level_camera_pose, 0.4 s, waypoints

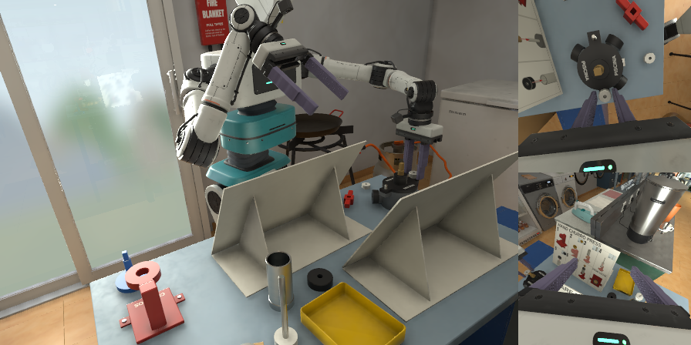R 130 161 710, 62 62 -48, -61 0 -79, 128. L 456 482 984, 0 100 0, -46 1 89, 37. Base. Camera 574, -3 41 91, 100 8 0
R532540428562562452439500421128 L614620496500600500454501589037 B500500500

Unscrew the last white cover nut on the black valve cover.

L614621496500600499539500592037
